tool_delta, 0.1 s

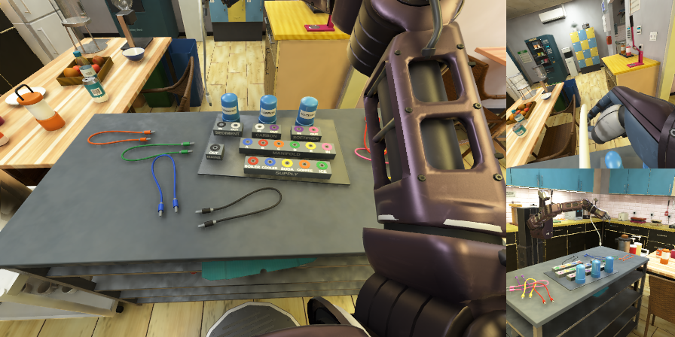R -108 105 610, -76 59 28, 35 0 94, 3, tips 13 28 104, 13 50 106, 6 38 53, -9 36 47, -18 35 42. Base. Head -20 50. Camera 510, 0 77 64, 100 0 0

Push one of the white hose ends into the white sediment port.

R500500499500500500497t502514495i502486495m500500500r500499501l501499501 B500500500
